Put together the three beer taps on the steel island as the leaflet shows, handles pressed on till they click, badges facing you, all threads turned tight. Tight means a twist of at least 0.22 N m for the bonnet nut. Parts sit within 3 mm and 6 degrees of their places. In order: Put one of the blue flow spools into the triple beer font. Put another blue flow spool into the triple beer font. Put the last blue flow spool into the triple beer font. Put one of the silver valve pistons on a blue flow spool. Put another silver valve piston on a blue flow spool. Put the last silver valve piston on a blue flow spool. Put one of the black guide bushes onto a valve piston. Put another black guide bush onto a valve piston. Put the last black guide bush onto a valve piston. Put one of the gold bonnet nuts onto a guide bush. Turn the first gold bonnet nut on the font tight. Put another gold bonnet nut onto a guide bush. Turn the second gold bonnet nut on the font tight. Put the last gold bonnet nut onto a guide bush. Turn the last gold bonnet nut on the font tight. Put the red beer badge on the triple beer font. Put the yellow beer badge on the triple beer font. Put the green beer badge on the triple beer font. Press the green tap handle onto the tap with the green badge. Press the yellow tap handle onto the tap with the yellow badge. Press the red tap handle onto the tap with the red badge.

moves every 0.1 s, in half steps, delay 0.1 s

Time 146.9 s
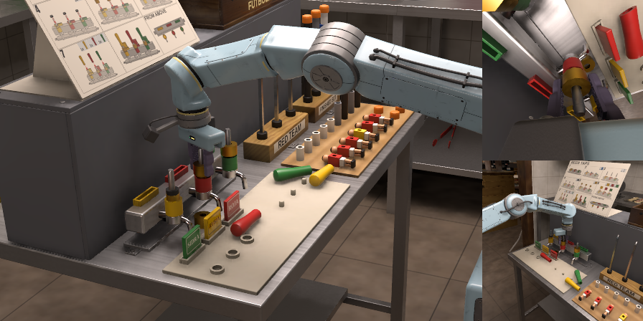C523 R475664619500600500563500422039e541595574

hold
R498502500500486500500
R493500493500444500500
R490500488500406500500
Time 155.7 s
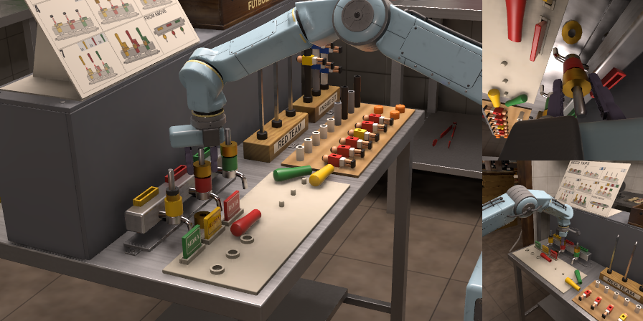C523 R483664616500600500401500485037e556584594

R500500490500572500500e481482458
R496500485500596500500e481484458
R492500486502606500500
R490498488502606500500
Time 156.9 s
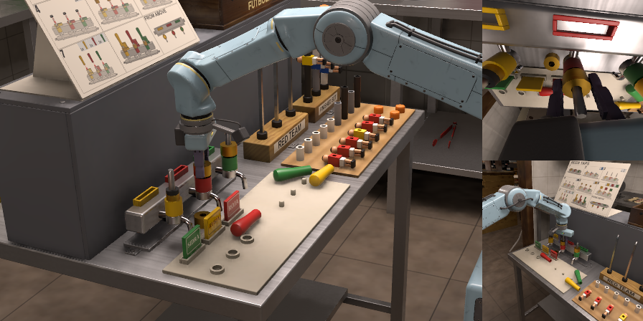C523 R477664611500600499528501596036e546586577

R491498505502542500500
R491498505502542500500
R493498505502542500500
R493498507502540500500
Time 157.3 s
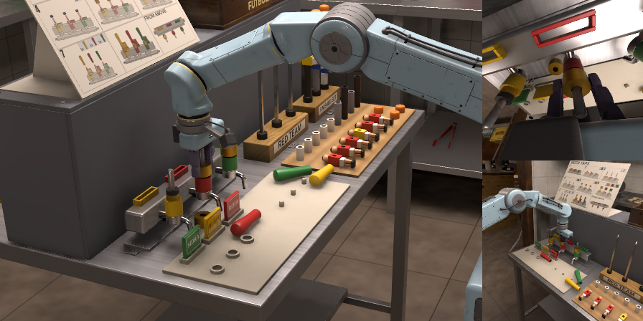C523 R476664612500600499557501582036e544588576

R493498507502540500500
R493496507502542500500
R493496507502542500500
R495496507502540500500
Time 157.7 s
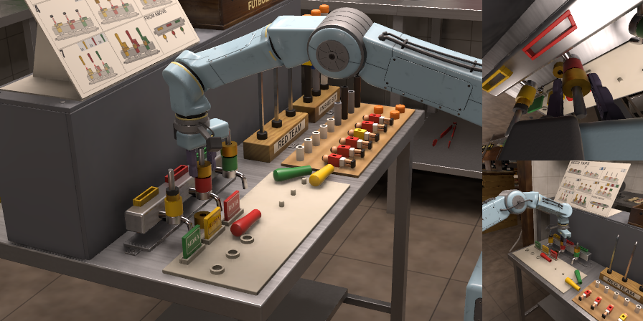C523 R475664613500600499579501561037e543590575

R503500496500486500500
hold
hold
hold
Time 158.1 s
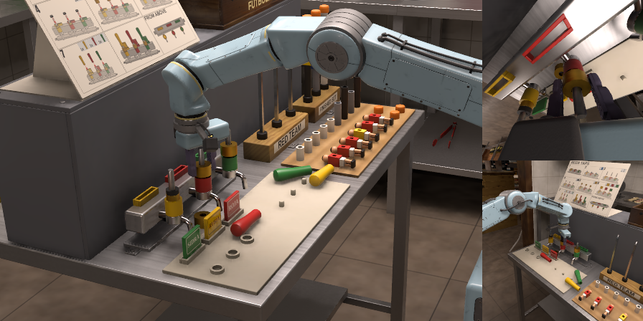C523 R475664613500600499578501563036e543590575

hold
R500500498500508500500
R500500500500516498500
R500500500500514498500
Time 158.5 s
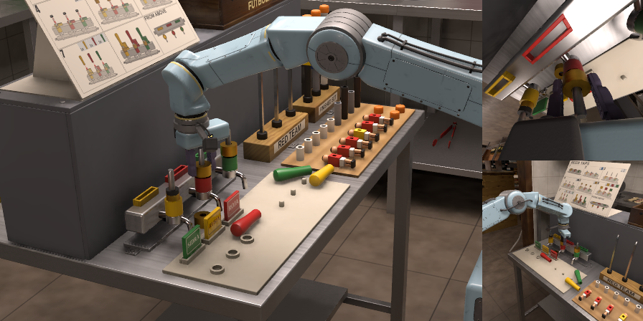C523 R475664613500600499581500558036e543590575

hold
hold
R500500500500508500500
R500500500500512500500
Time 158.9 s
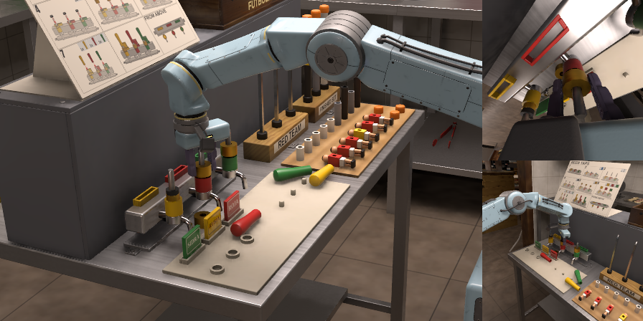C523 R475664613500600499583500555036e543591575

hold
R498500500500504500500
hold
hold
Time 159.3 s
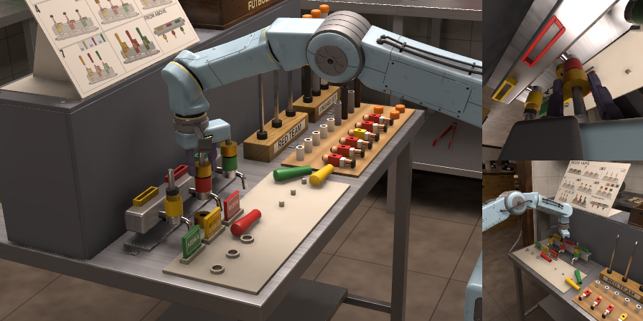C523 R475664613500600499585500552036e543591575

R498500500500518500500
R498498502500536500500
R497498504500542500500
R497500504500542500500
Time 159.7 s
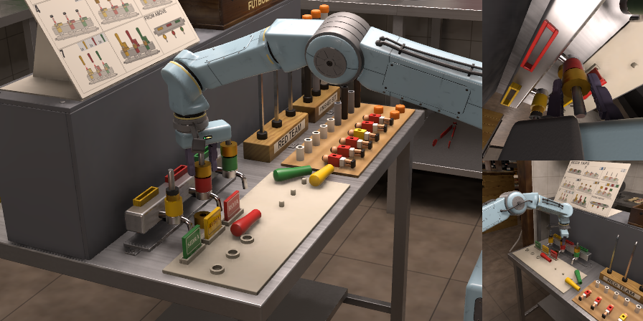C523 R474664614500600499594500535035e542592575

R500500498500490500500
hold
hold
hold
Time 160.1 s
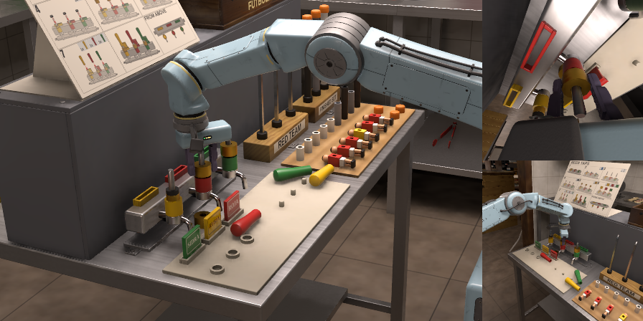C523 R475664614500600499592500538035e543592575

hold
R500500500500506500500
R500500502502514500500
R500500502502514500500
hold
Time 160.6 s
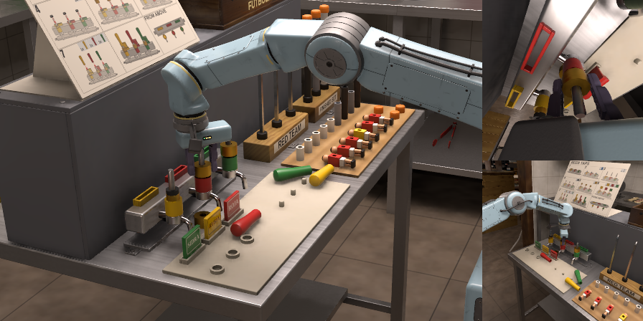C523 R474664614500600500594500534035e542591574

hold
R500500500500504500511
hold
hold
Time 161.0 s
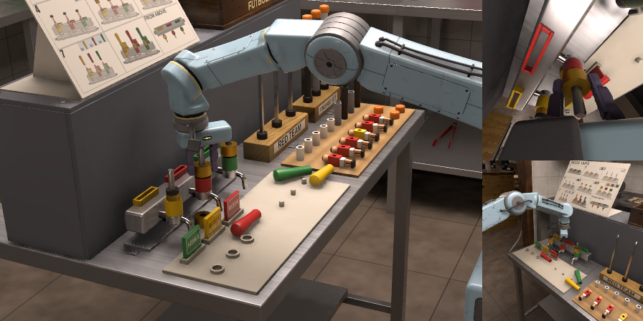C523 R474664614500600500595500533046e542591574

hold
R500498500
R498488500
R496474499
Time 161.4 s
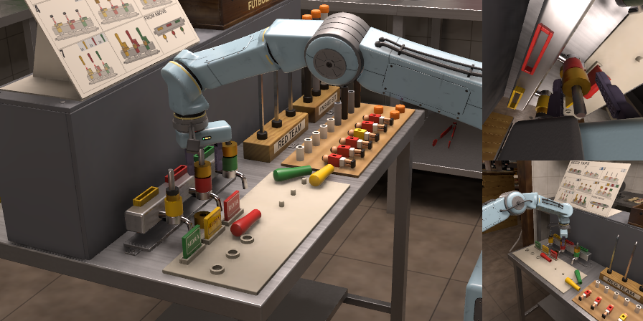C523 R474663614500600500595500532046e542591574

R498456500
R501448496502500500500
R504464478507494505500
R506492456513488508500
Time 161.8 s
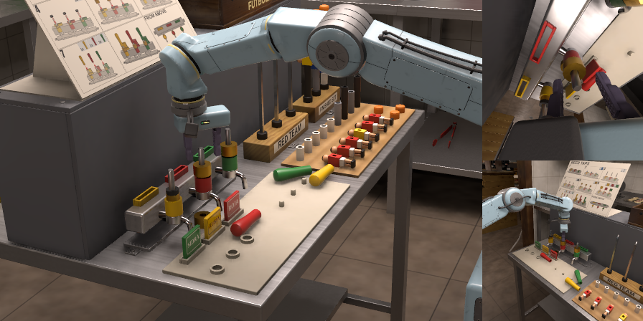C523 R474655612498600502594501533046e544584572

R506526440516486511500
R508554443518486513500
R505568458514488511500
R502566476509492506500
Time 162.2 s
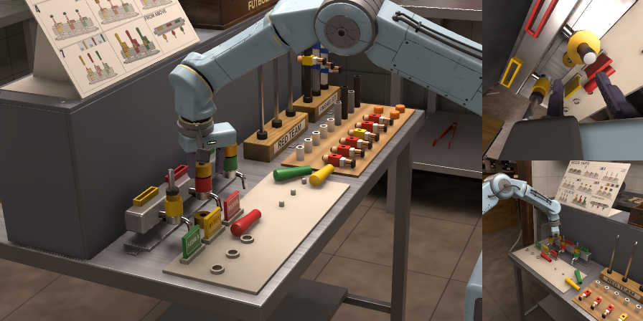C523 R476664601489599513590504543046e545575560

R500554490504496503500
R499536496
hold
R500506502
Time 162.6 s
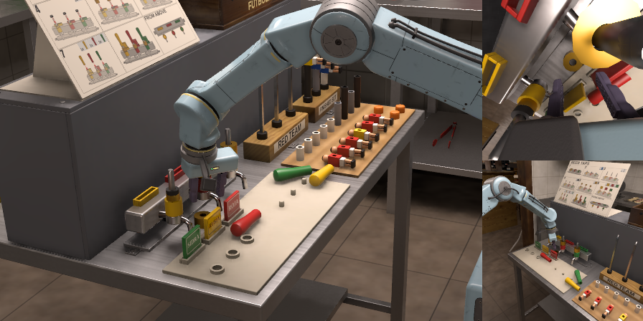C523 R476672599488598515589505545046e543579559

hold
hold
R500500500500500500495
hold
hold
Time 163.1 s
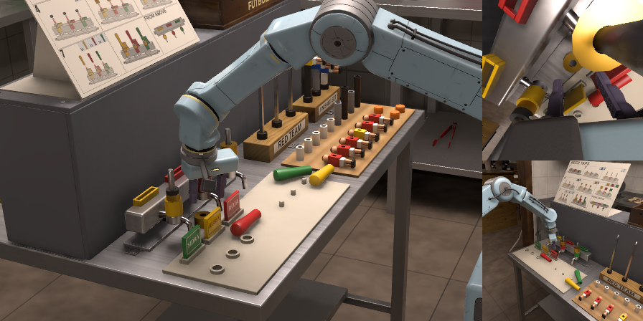C523 R476673599488598515589505545041e543579559

hold
hold
R500508502
R499516504500502500500
R499528506
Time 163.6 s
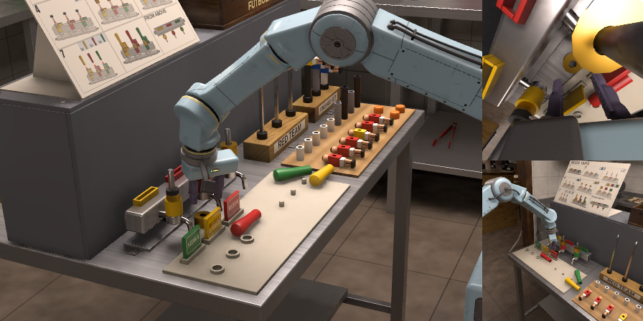C523 R476674600488598515590504544041e542580560

R497536508
R495540507
R495538505
R496528501
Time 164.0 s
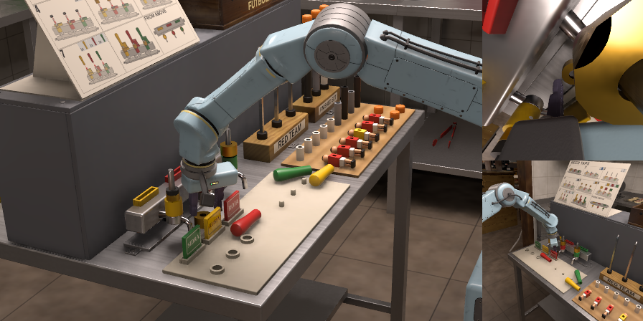C523 R475682601488598515590504544041e540586562

R498520502
hold
R500502502
hold
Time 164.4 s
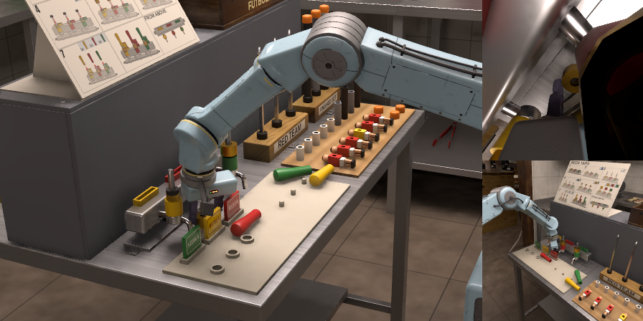C523 R474685602488598515590505544041e540588562

hold
R500500500500500500487
hold
R502500500
hold
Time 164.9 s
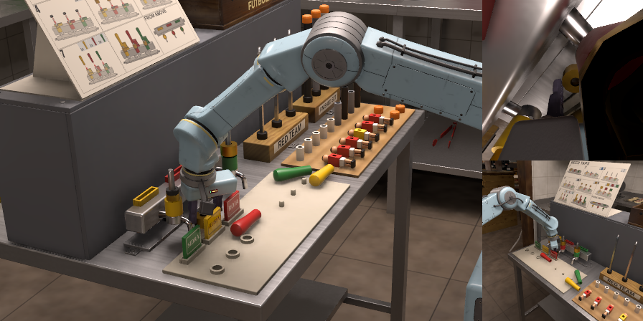C523 R474685602488598515590505544037e540588562

hold
hold
R500500500500500500490
hold
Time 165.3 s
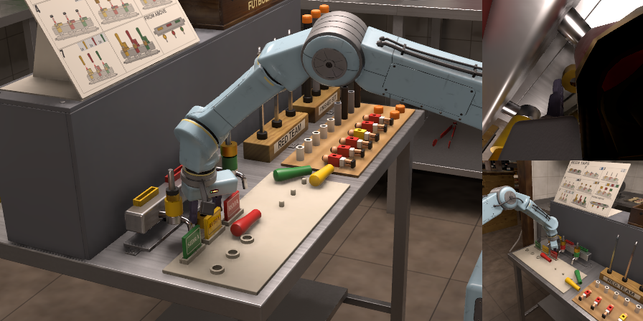C523 R475685602488598515590505544036e540588562

hold
hold
R500484498
R503462494
R508430489
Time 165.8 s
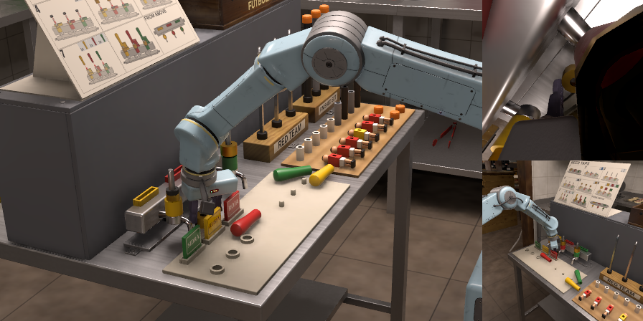C523 R475683601488598515590505544036e541585561

R511406486
R508392487
R500394490500498498500
R477400480501494496500
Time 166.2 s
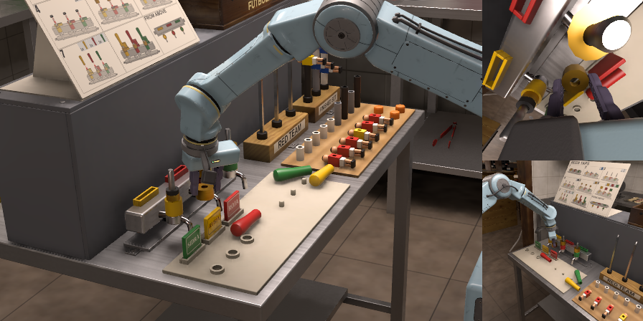C523 R476662599488598515590505544036e546571558

R458406462503488496500
R446420450503486496500
R443434452503486496500
R458466464501488496500
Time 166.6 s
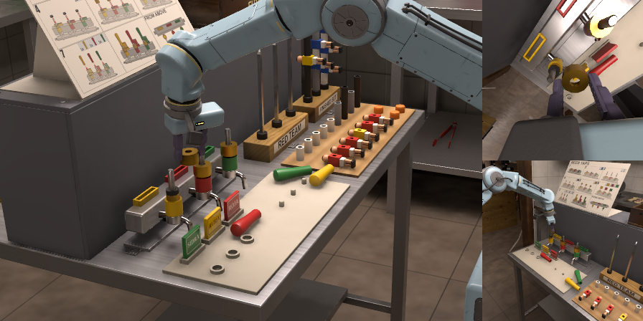C523 R467643591489598515586502551036e545572553

R473492479500492498500
R490504490
hold
hold
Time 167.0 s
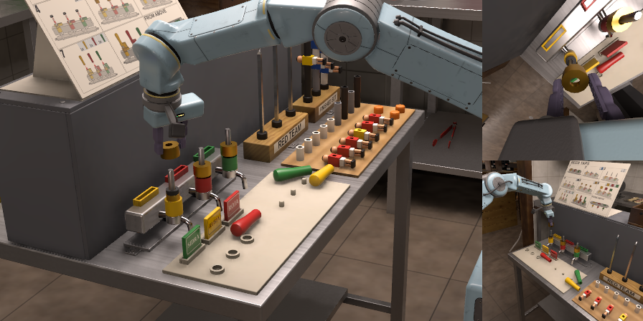C523 R462641586490598515583500556036e543575552

hold
R498512502500500502500
R498524502499500504500
R497536504499500504500
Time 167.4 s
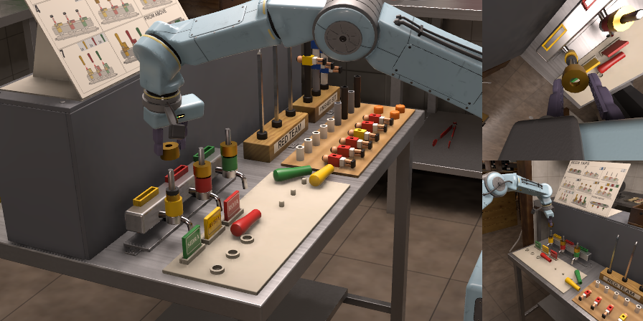C523 R462643587489598515583501556036e543575552

R500538502499500504500
R500536502
R500528502
R500522500
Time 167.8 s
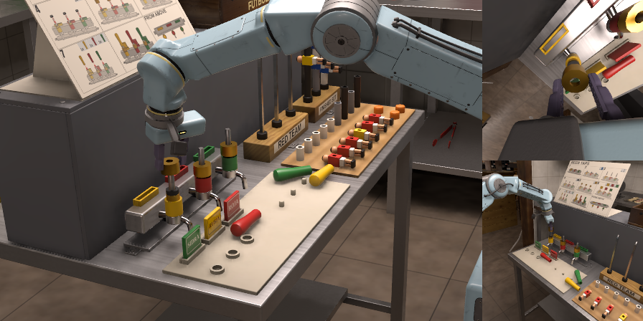C523 R462650587487598514583503556036e542577553

R500520500
R502522498
R502524500
hold
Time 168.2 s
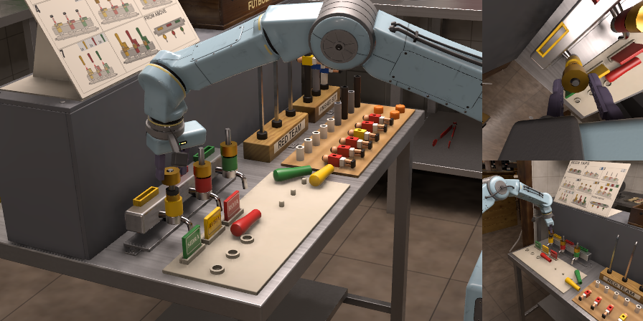C523 R462655587487598514583503555036e541579553

R500504500
hold
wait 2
R500502500
R500506500
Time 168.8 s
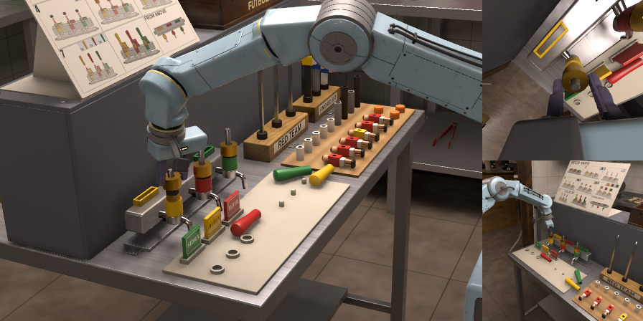C523 R462657587487598515583503555036e541579553

R500508500
R500508502
R500508500
R500510498
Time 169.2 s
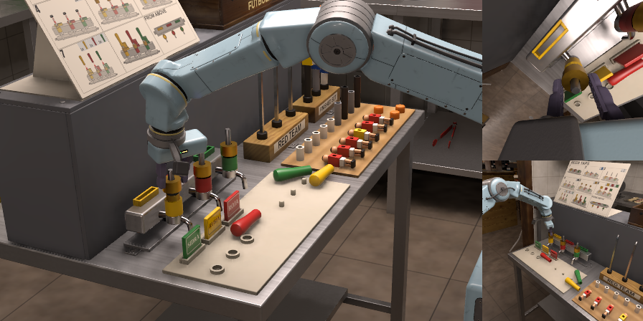C523 R462659587487598515583503555036e541580553

R500508498
R499508504
R499508504
R500508502
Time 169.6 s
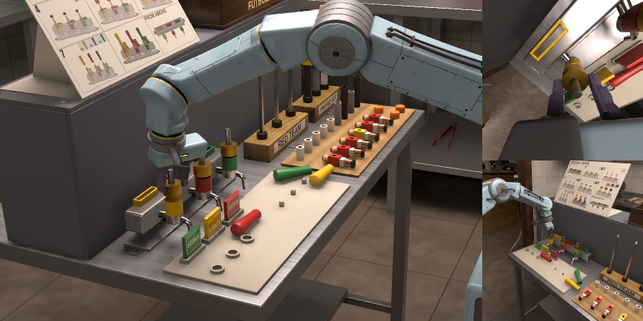C523 R462661587487598514583503555036e540581553

R500506500
hold
hold
R500500500
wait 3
R500500500500500500511
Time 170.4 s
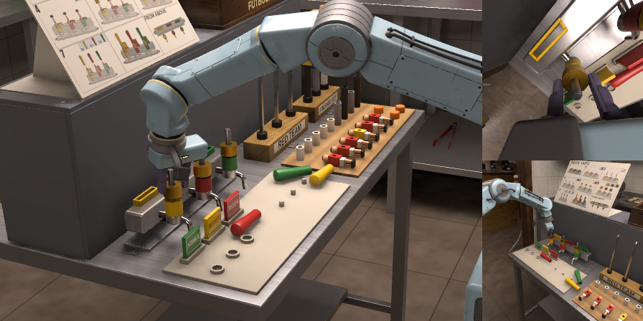C523 R462661587487598514583503555036e540581553

hold
hold
hold
R500502500500498500500
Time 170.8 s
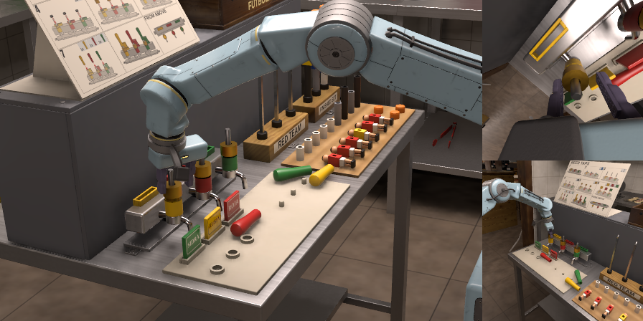C523 R462661587487598514583503555047e540581553

R498504500500490498500
R498506498499478496500
R503508494497452493500
R507508493496428489500
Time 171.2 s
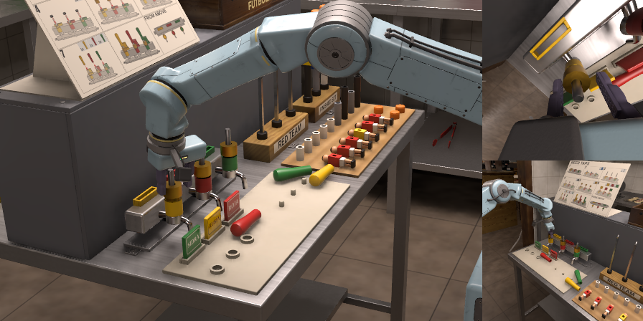C523 R462662586487598512576502565047e541582556

R511506494496414485500
R513506494497410483500
R517504495497406483500
R516502499498406486500
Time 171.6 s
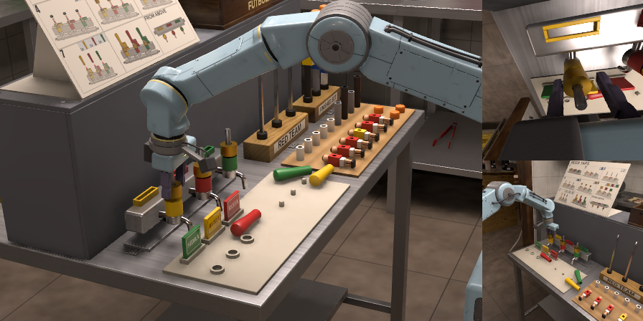C523 R464663585493600503522499598047e542584563

R516500501500406488500
R516500503499404492500
R517500507499404494500
R514500511500404498500
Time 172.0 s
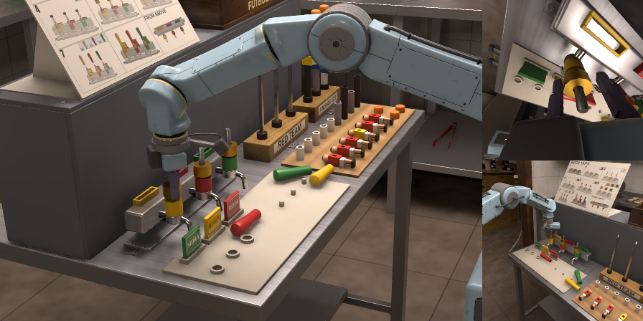C523 R468663585500600500453500588047e543584568

R510500512500404500500
R508500514500406500500
R504500515500408500500
R502500514500414500500
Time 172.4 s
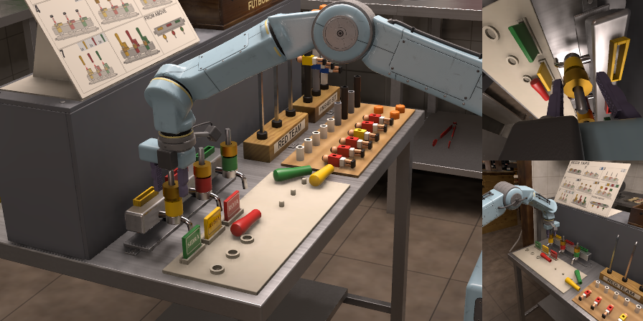C523 R470663588500600500407500536047e545583573

R500500512500436500500
R501500508500460500500
R500500502500480500500
R500502500
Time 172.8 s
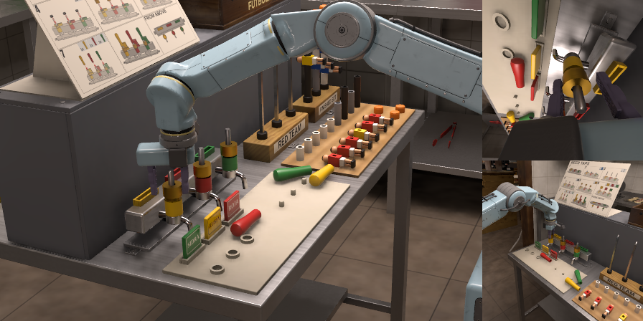C523 R470663590500600500400500494047e546584576

hold
hold
R500500500500500500479
hold
hold
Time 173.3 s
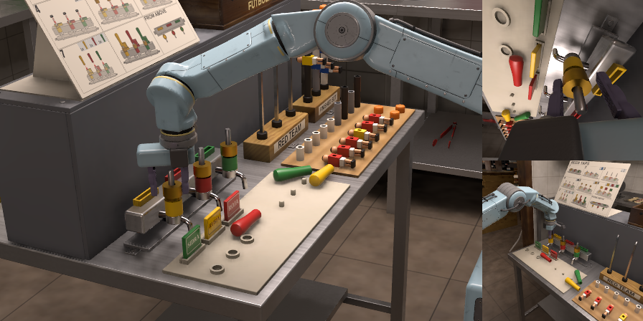C523 R470663590500600500400500493044e546584576

hold
hold
hold
hold
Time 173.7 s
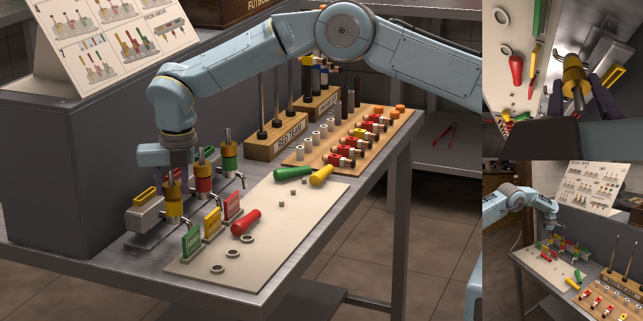C523 R470663590500600500400500493036e546584576

hold
R500500498500508500500
R499500492500544500500
R498500487500582500500
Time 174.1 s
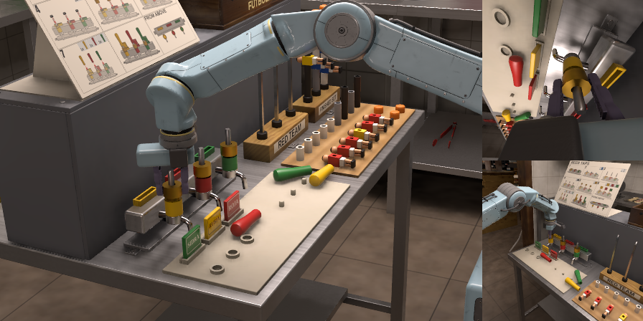C523 R470663590500600500400500500036e545584575

R496500485500600500500
R492500486500604500500
R490500488500608502500
R488500490500606502500
